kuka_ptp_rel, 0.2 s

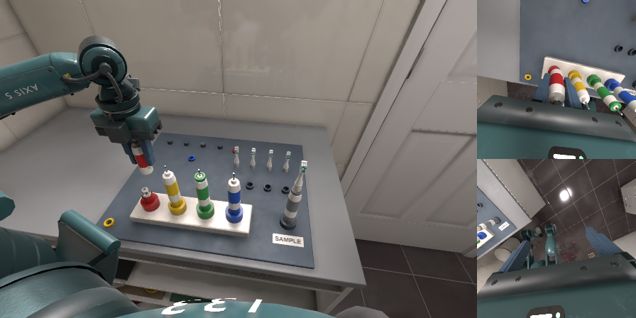R joints -19 137 37 103 -45 89 -145, 395 -271 341, 0 0 -100, 0 -100 0, 110. L joints 107 93 -97 125 -86 98 -128, 317 400 161, 1 0 -100, 34 -94 0, 26. Torso joints 351. Base. Head 29 42. Camera 102 40 485, 65 36 -67, 48 -88 0

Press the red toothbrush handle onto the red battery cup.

R: PTP_REL {A1 -0.03, A2 0.04, A3 0.01, A4 -0.07, A5 0.02, A6 0.02, A7 -0.03}
L: PTP_REL {A1 1.66, A2 3.18, A3 -1.51, A4 4.84, A5 -0.13, A6 0.35, A7 1.77}
L: GRIP(0.3)
